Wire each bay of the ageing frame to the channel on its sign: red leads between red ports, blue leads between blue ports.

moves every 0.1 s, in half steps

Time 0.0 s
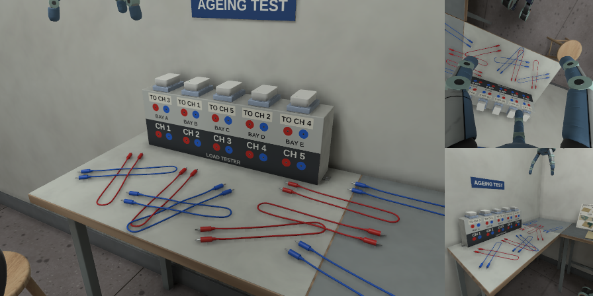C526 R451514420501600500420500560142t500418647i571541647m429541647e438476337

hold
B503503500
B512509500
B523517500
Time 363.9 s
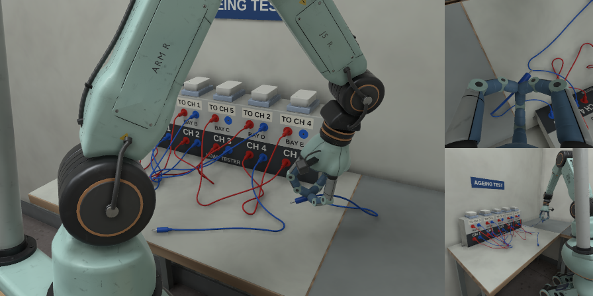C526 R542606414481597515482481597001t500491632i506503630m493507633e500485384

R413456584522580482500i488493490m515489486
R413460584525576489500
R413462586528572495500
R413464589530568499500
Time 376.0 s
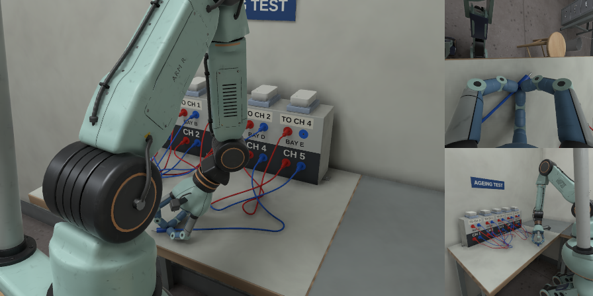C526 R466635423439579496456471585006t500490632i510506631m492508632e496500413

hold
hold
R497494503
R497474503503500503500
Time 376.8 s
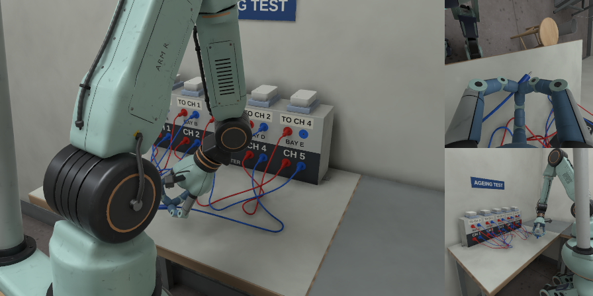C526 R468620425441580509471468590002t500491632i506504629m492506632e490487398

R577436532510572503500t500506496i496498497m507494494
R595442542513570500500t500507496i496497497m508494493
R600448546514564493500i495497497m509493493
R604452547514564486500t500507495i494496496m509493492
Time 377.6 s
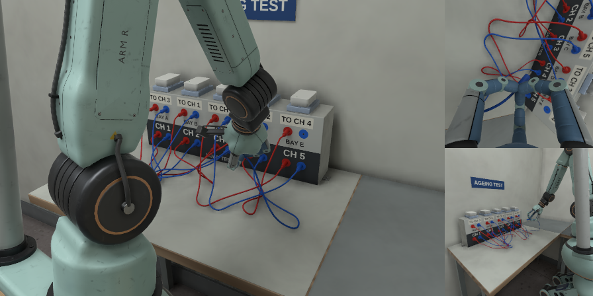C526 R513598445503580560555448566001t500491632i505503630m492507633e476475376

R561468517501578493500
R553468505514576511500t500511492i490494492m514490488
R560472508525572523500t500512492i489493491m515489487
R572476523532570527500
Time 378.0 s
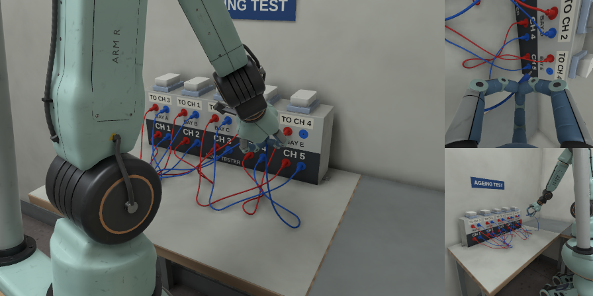C526 R525592447527576559583450526001t500492633i505504630m492507633e471474373

R581488543528564526500t500512491i488493490m516489486
R582502560519556524500
R567518566512538517500
R544530560505516507500
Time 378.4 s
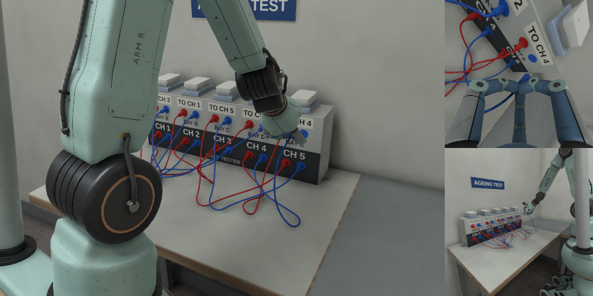C526 R543593460538572557592465482000t500492633i505504630m492507633e481478383

R527528549502504501500
R518522535
R509512518t500511491i490493491m514490487
R503504505t500509494i492495494m512491490
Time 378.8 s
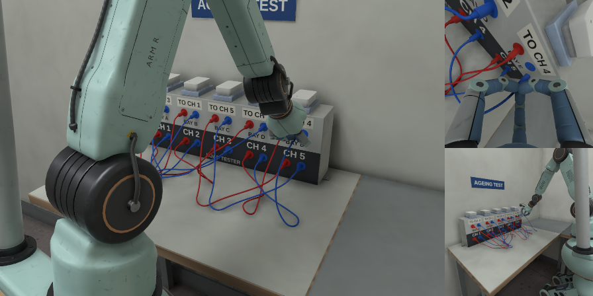C526 R546597466539572557592466481000t500492633i505504630m492507633e486482390

hold
hold
Rt500510493
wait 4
R496504507500498500500
R494508513501494498500
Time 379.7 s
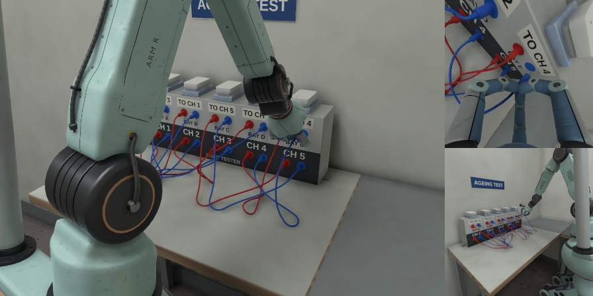C526 R546597467538572558592465482000t500492633i505504631m492507634e487483391

R501510511
R508510506
R510510503
R510510503
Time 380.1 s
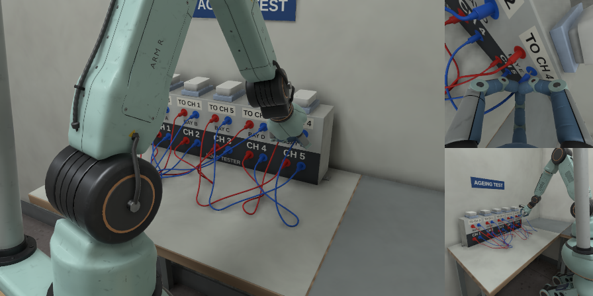C526 R547599468538572559592465484000t500492633i505504631m492507634e489484393

R509506508
R505500509
R502498507
Rt500511492i490494492m513490488
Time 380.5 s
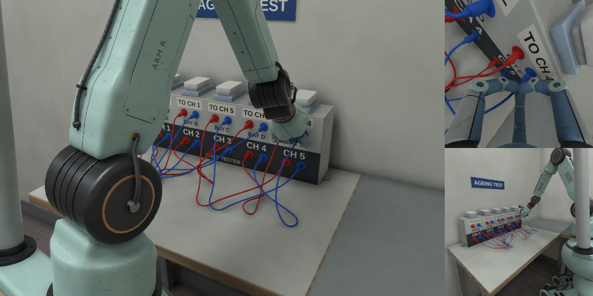C526 R548600469538572559592465484000t500492633i505504631m492507634e490485394

Rt500512491i489493490m515489486
Rt500513490i487492489m516488485
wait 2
R503500505512498495500t500516487i484490485m520487480
R505500507524496486500i484490484m520486479
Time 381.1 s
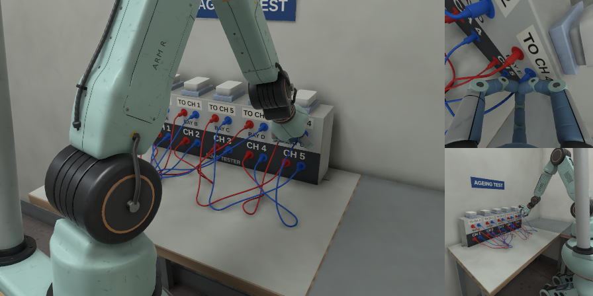C526 R548600470538571560592465484000t500492633i505504631m492506634e490485395

R505500504530498483500t500517486i483490484m521486479
R505500504530498483500
R505500507529496480500
R506498508529496480500
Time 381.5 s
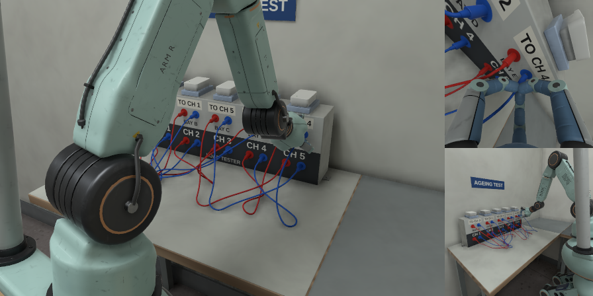C526 R549600470544552573588458478000t500492633i505504631m492507634e495489399

R506498508531498481500
R507498511530498483500
R508500512517498488500
R510498516
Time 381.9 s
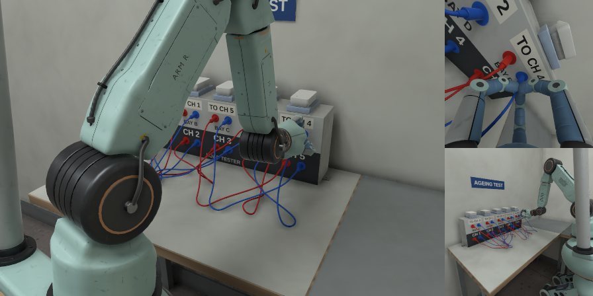C526 R550599471547530583583452470001t500492633i505504631m492507634e502496404

R510496519
R514496524
R517496527
R518496528
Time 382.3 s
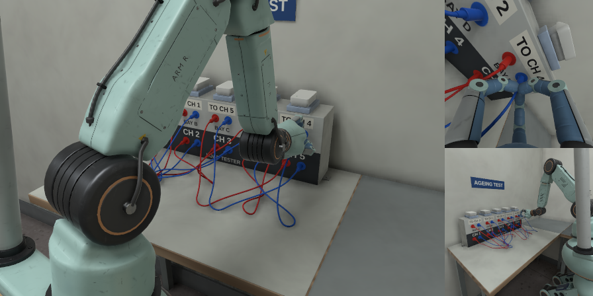C526 R550599472548530583583452470001t500491633i504503630m491507633e502497405

R518496528
hold
hold
R512496520
R507496511
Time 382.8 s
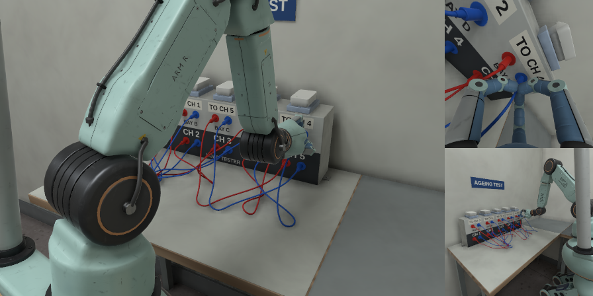C526 R550599472547530583583452470001t500491633i504503630m491506633e502497405

R503496503
R498496496
R498496496
hold
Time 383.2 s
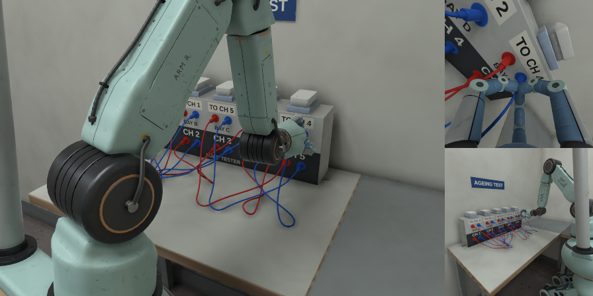C526 R550599471548529583582452470001t500491634i504503631m491506634e502496404

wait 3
R498498499t500516487i486491485m520487480
R500500500t500506493i496497493m510493489
Rt500494498i507503500m498500497
R497496495t500495499i507503502m497500499
R486488476t500483500i517510503m485507499
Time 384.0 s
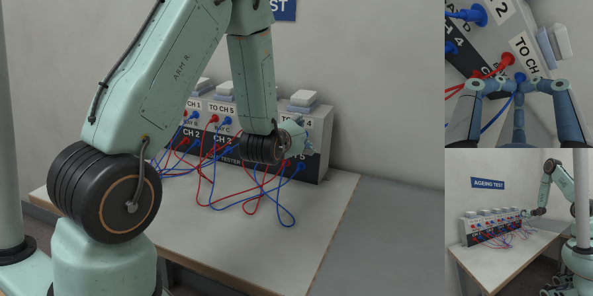C526 R549598471548529583582452470008t500487632i509505631m489506632e502496404

R476480457t500479501i519511502m480510500
R471474447487504497500t500484501m485508500
R469472446470508493500t500493500
R471472453453510495500m498501501
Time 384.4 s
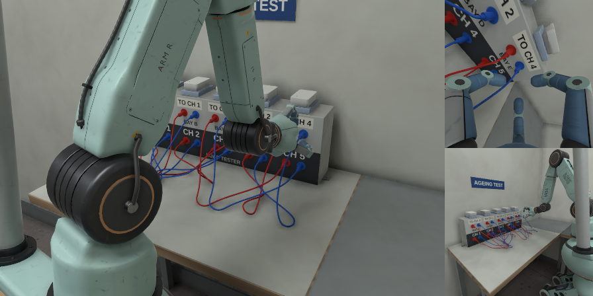C526 R543593459552540576579445475046t500468633i526515632m473515632e494487396

R476476460442512498500
R478478467444510511500
R480480471451508527500
R480478473463504539500
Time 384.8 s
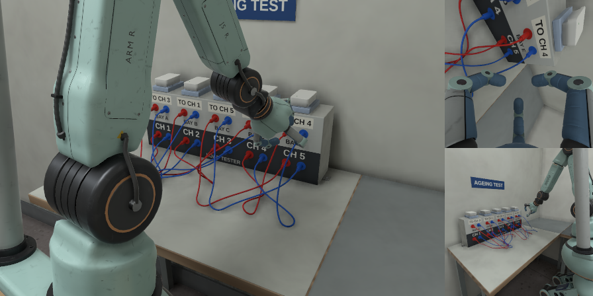C526 R538589451549571551585448491046t500469633i527516632m473515633e476476379

R482478475473502545500
R484478469480500546500
R487480469488500539500
R491486482495500525500
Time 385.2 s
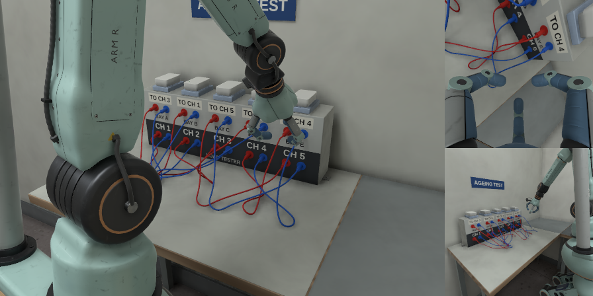C526 R534585445527587542596472495046t500469633i527516632m473515633e471474372

hold
hold
hold
R501500498
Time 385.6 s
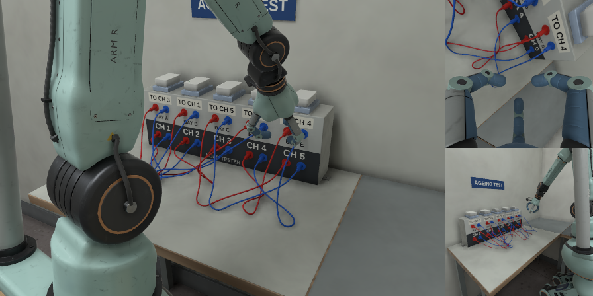C526 R534585444523588541597476495046t500469633i527516632m473515633e471474372

hold
hold
hold
hold
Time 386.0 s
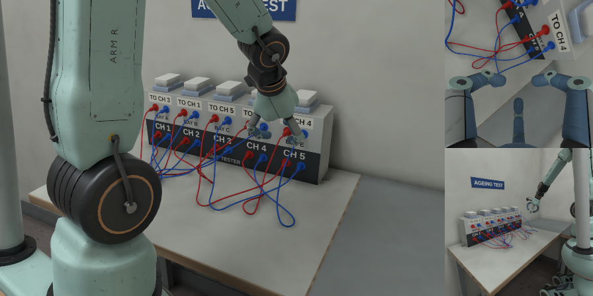C526 R534585444524588541597476495046t500469633i527516632m473515633e471474372

hold
hold
hold
hold
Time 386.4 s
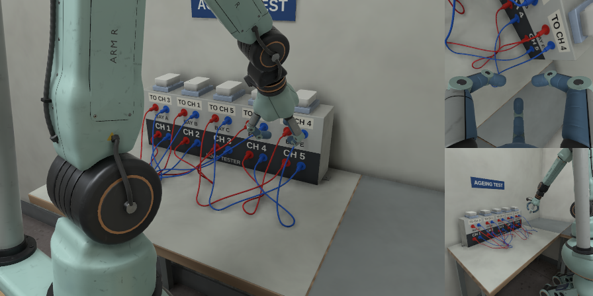C526 R534585444524588541597476495046t500469633i527516632m473515633e471474372

done
